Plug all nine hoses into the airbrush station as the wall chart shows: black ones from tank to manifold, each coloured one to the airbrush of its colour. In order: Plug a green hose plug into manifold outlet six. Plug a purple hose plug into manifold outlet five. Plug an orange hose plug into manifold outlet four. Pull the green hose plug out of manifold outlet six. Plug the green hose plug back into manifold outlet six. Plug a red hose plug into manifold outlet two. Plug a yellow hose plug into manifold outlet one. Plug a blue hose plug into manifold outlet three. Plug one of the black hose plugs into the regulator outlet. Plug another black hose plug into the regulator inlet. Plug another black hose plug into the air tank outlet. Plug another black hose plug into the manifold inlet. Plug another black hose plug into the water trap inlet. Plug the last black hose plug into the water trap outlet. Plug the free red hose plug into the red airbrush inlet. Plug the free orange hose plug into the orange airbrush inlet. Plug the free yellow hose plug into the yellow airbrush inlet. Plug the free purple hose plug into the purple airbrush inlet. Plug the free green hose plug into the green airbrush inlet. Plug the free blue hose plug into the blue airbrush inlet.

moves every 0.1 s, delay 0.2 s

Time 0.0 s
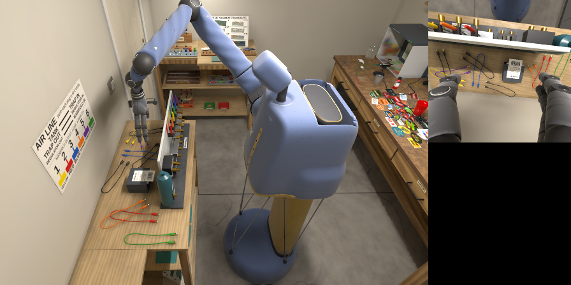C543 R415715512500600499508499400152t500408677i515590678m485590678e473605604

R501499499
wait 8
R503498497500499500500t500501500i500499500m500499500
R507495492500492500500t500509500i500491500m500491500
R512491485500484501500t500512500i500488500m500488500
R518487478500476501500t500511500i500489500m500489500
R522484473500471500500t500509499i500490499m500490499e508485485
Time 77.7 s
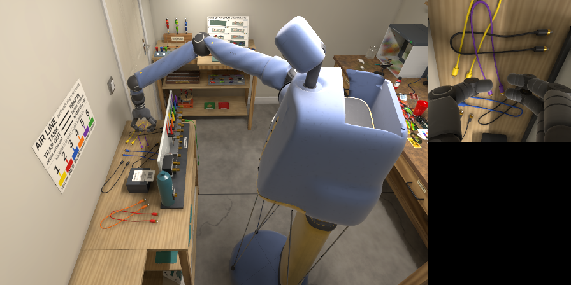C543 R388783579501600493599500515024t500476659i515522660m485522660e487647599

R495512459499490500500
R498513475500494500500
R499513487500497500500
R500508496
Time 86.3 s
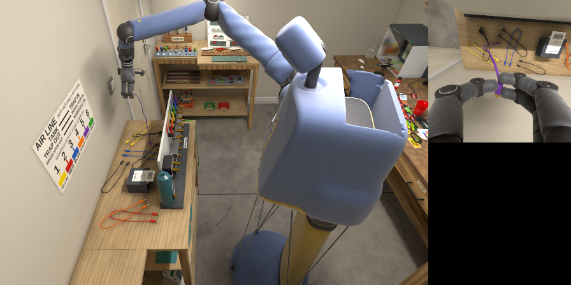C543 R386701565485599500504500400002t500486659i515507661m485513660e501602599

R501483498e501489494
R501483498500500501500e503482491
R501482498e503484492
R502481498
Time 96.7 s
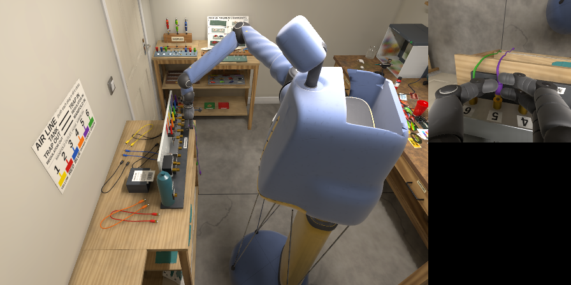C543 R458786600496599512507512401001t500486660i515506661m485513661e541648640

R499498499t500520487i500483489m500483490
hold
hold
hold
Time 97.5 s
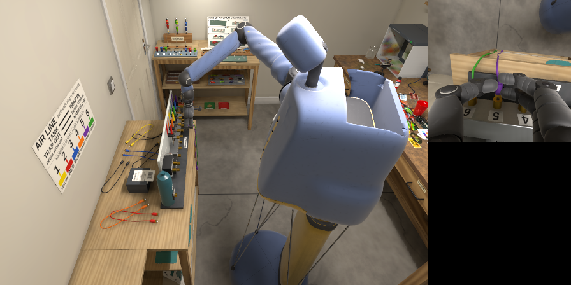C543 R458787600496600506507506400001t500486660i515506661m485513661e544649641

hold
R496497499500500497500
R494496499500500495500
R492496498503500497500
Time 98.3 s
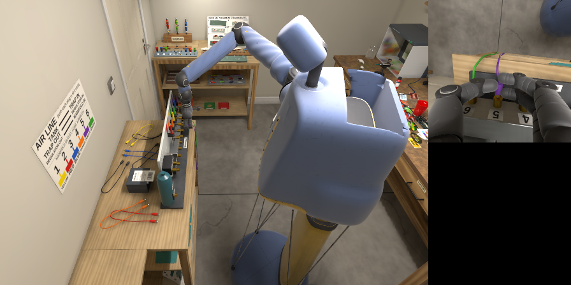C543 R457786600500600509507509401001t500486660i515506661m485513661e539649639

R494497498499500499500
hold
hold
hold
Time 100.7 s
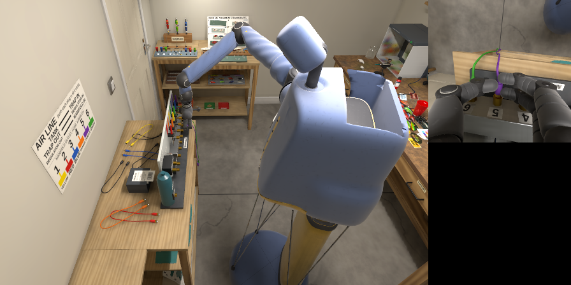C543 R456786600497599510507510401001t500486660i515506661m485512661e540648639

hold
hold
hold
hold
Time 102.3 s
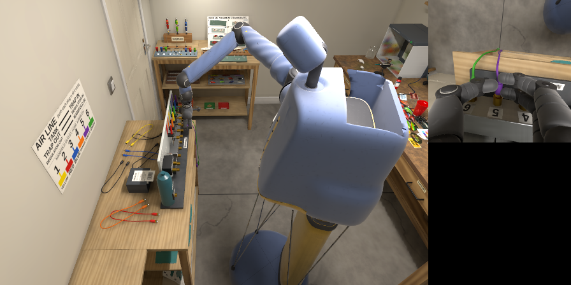C543 R456786600496599510507510401001t500486660i515506662m485512661e540648639

hold
hold
hold
hold
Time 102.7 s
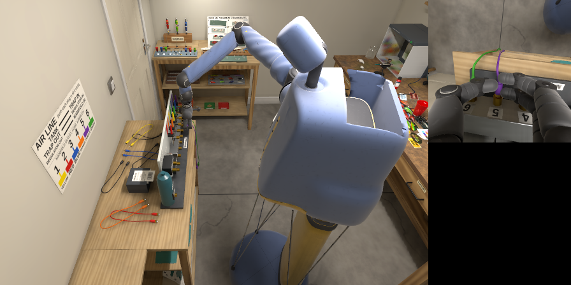C543 R456786600496599510507510401001t500486660i515506661m485512661e540648639

hold
hold
hold
hold
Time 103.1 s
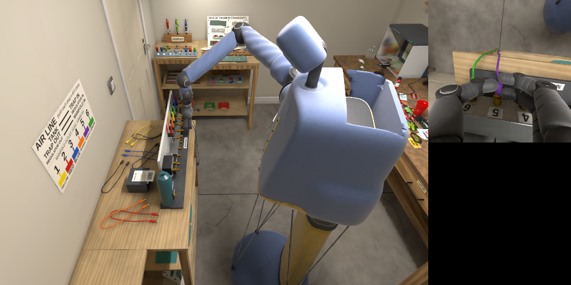C543 R456786600496599510507510401001t500486660i515506661m485512661e540648639

hold
hold
hold
hold
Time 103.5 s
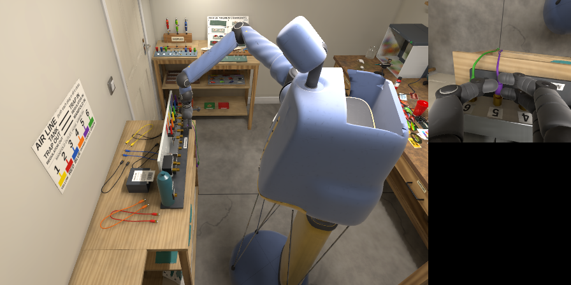C543 R456786600496599510507510401001t500486660i515506661m485512661e540648639

hold
hold
hold
hold
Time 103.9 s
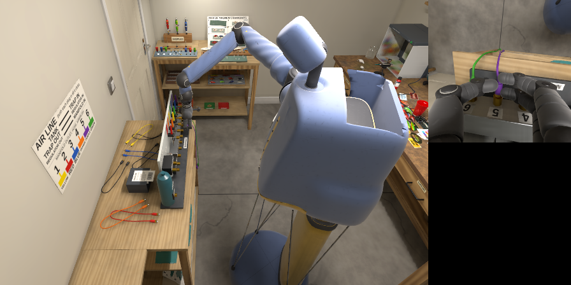C543 R456786600496599510507510401001t500486660i515506662m485512661e540648639

hold
hold
hold
hold
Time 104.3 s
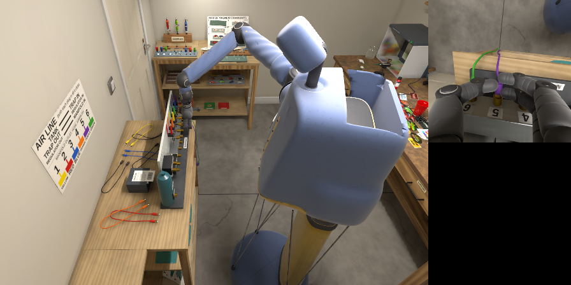C543 R456786600496599510507510401001t500486660i515506662m485512661e540648639

hold
hold
hold
hold
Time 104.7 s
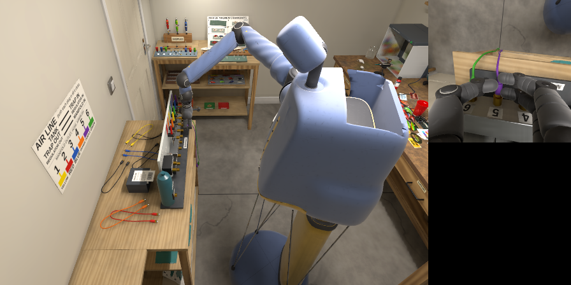C543 R456786600496599510507510401001t500486660i515506662m485512661e540648639

hold
hold
hold
hold
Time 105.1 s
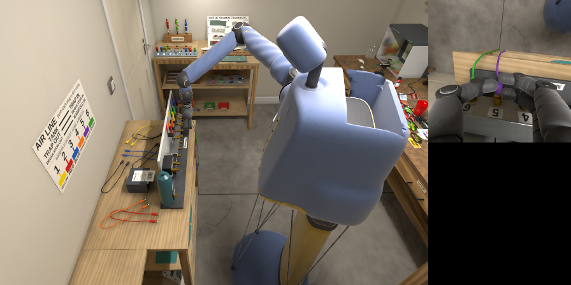C543 R456786600496599510507510401001t500486660i515506662m485512661e540648639

hold
hold
hold
hold
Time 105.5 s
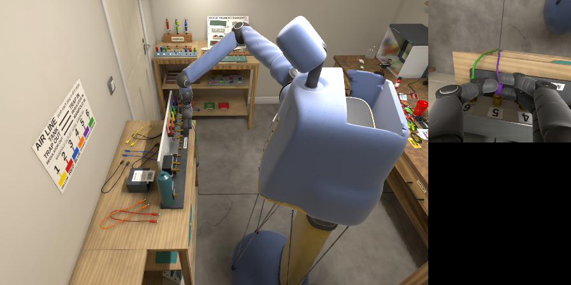C543 R456786600496599510507510401001t500486660i515506662m485512661e540648639

hold
hold
hold
hold
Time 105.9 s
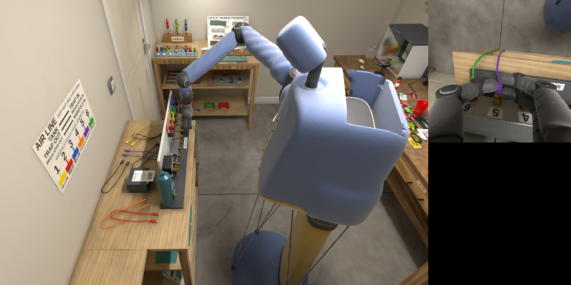C543 R456786600496599510507510401001t500486660i515506662m485512661e540648639

hold
hold
hold
hold
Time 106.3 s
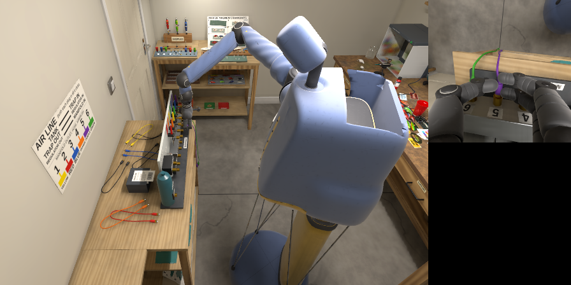C543 R456786600496599510507510401001t500486660i515506662m485512661e540648639

hold
hold
hold
hold
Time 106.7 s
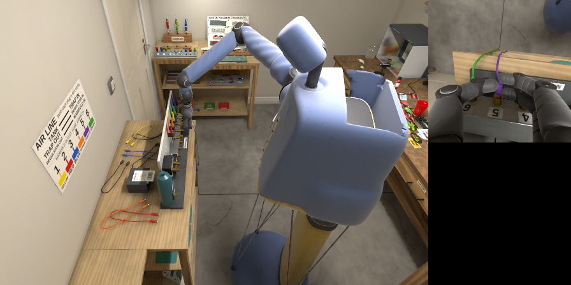C543 R456786600496599510507510401001t500486660i515506662m485512661e540648639

hold
hold
hold
hold
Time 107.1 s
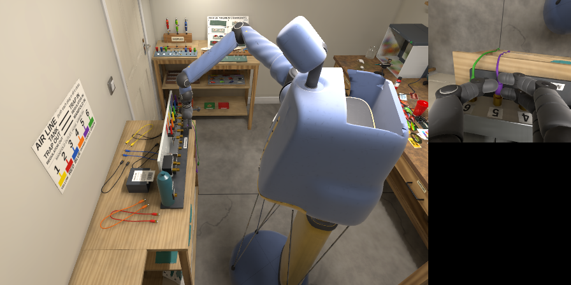C543 R456786600496599510507510401001t500486660i515506662m485512661e540648639

hold
hold
hold
hold
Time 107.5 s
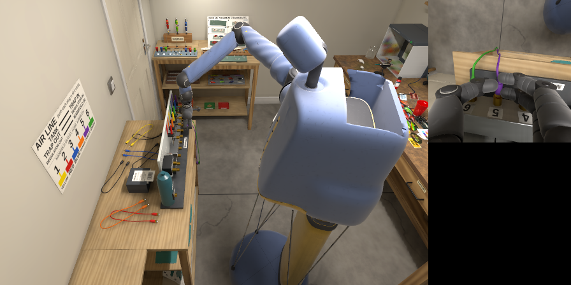C543 R456786600496599510507510401001t500486660i515506662m485512661e540648639

hold
hold
hold
hold
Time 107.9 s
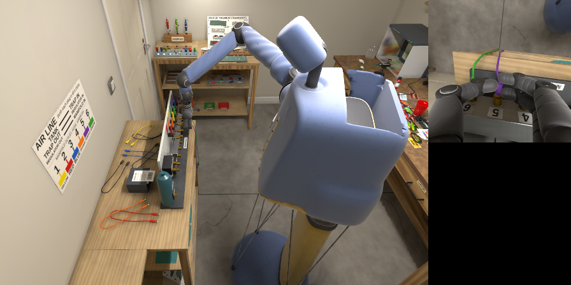C543 R456786600496599510507510401001t500486660i515506662m485512661e540648639

hold
hold
hold
hold
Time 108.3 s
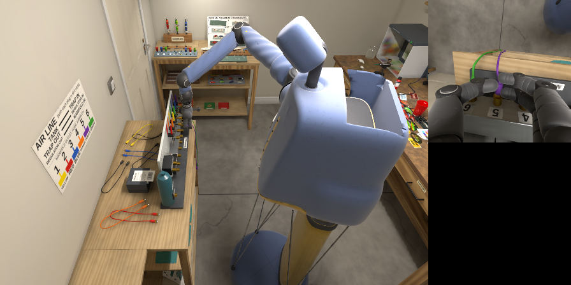C543 R456786600496599510507510401001t500486660i515506662m485512661e540648639

hold
hold
hold
hold
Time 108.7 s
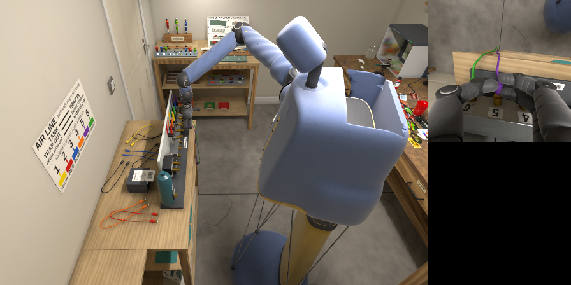C543 R456786600496599510507510401001t500486660i515506662m485512661e540648639

hold
hold
hold
hold
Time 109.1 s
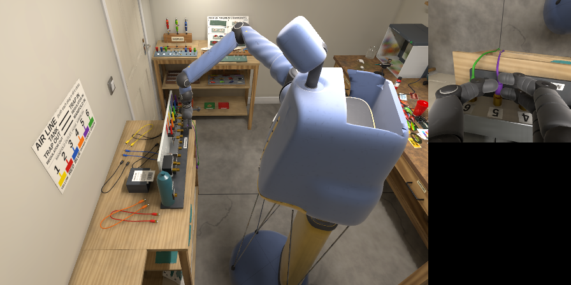C543 R456786600496599510507510401001t500486660i515506662m485512661e540648639

hold
hold
hold
hold
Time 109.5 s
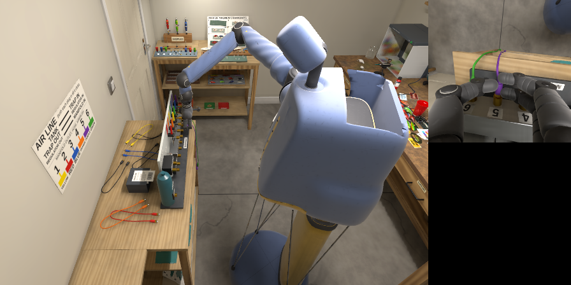C543 R456786600496599510507510401001t500486660i515506662m485512661e540648639

hold
hold
hold
hold
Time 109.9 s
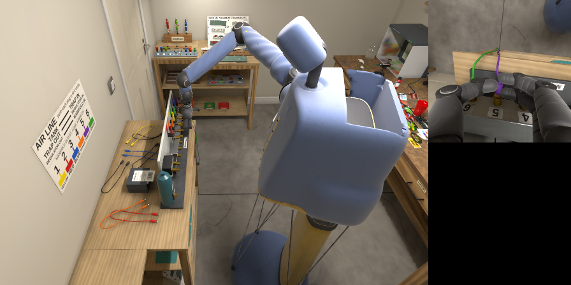C543 R456786600496599510507510401001t500486660i515506662m485512661e540648639

hold
hold
hold
hold
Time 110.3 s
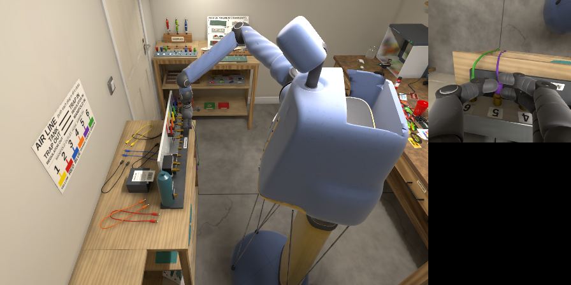C543 R456786600496599510507510401001t500486660i515506662m485512661e540648639

hold
hold
hold
hold
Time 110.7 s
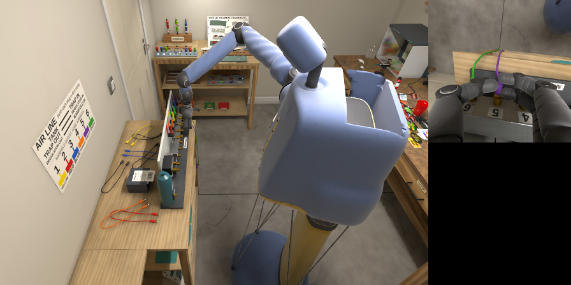C543 R456786600496599510507510401001t500486660i515506662m485512661e540648639

hold
hold
hold
hold
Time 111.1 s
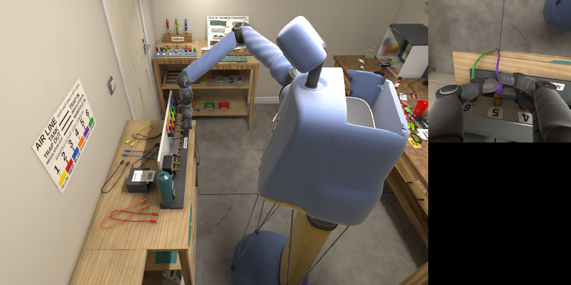C543 R456786600496599510507510401001t500486660i515506662m485512661e540648639

hold
hold
hold
hold
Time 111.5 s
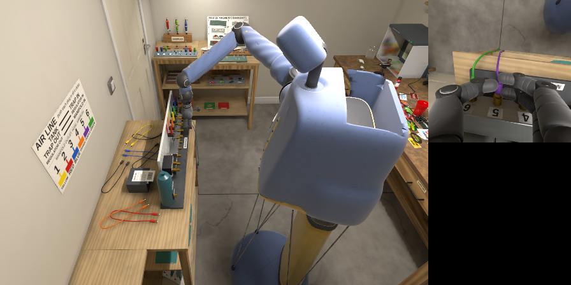C543 R456786600496599510507510401001t500486660i515506662m485512661e540648639

hold
hold
hold
R499499498
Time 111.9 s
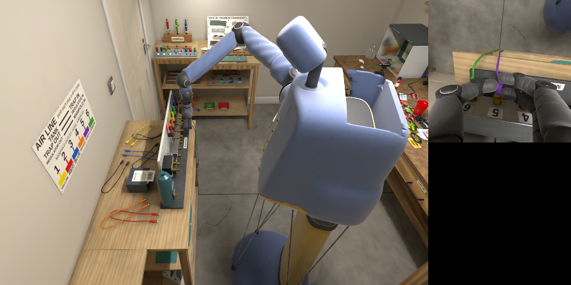C543 R456786600496599510507510401001t500486660i515506662m485512661e540648639

R500499498t500512491i500492492m500490493
R501499498t500500496i500507497m500502497
Rt500491500i500513499m500509499
Rt500490501i500514499m500510500
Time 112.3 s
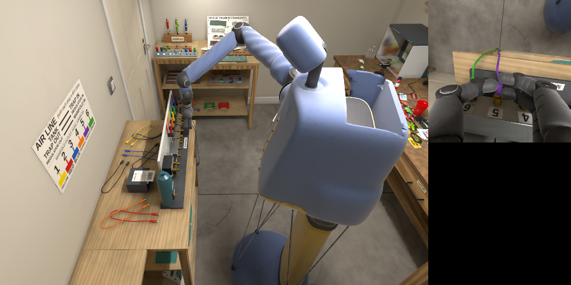C543 R456786600496599510507510401001t500486660i515506662m485512661e540648639

Rt500489502i500512500m500509501
R501496499t500496500i500506500m500504500
R503493498t500500499m500501500
R507484495501497500500
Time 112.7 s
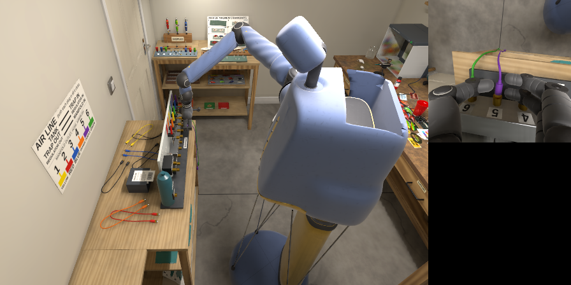C543 R456786600496599510507510401022t500476660i515520660m485521660e540648639

R512473491500494500500e511486503
R514461483500488499500
R514453474499482499500
R511450466499476500500
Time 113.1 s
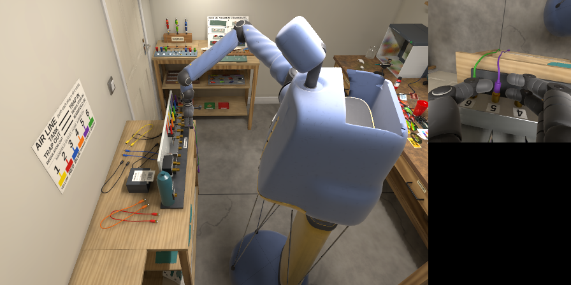C543 R459781598496599510511511401024t500476659i515522660m485523660e543645640

R508451463499473499500
R506452461499472499500e501475497
R505452460499472499500
R506452459499471499500
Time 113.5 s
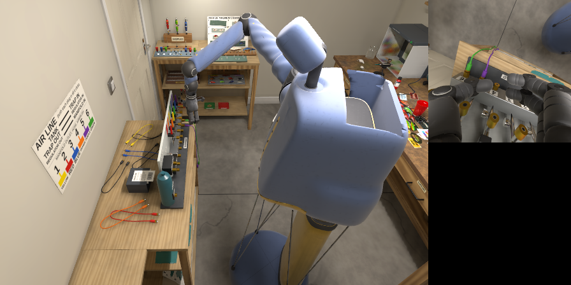C543 R464763588493599508537510408024t500476659i515522660m485523660e548636641

R505452458498471499500
R503451458498471498500e493475492
R500454457499472498500e487473489
R493458455499471499500e481473485
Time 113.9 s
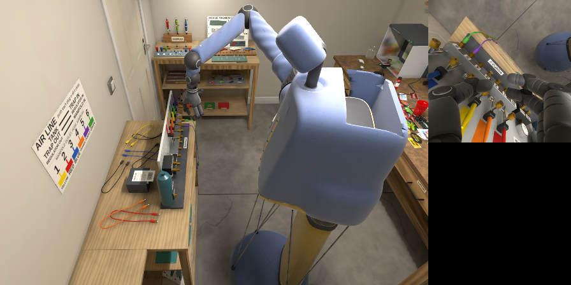C543 R467741569490599503575509435023t500476659i515522660m485522660e547625639

R485462453499471499500e475471481
R475470454499471498500e467463473
R467478455499472498500e461468469
R459487458499472498500e457480468
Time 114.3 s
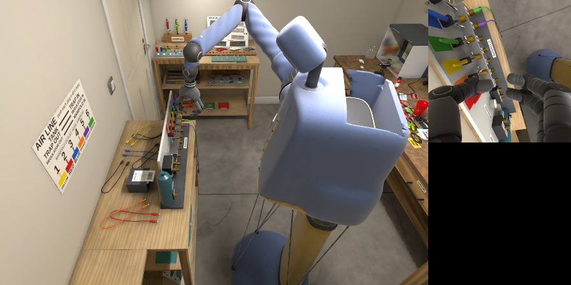C543 R465724551491600499595508471023t500476659i515522660m485522660e539612632

R454493460498471499500e455491468
R452497462498472499500e455495467
R451498462499472500500e455496464
R452500462499472500500e455498460
